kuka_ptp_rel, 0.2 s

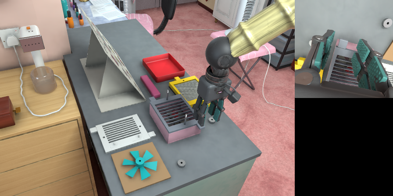R joints 155 22 22 122 -40 -47 64, 602 -169 126, 0 0 -100, 38 92 0, 46. Torso joints 506. Base. Camera 331 394 705, 52 -55 -65, -71 -70 2

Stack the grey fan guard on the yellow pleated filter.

PTP_REL {A1 -1.13, A2 -0.73, A3 -0.65, A4 0.43, A5 -0.59, A6 1.91, A7 0.36}
GRIP(40.0)
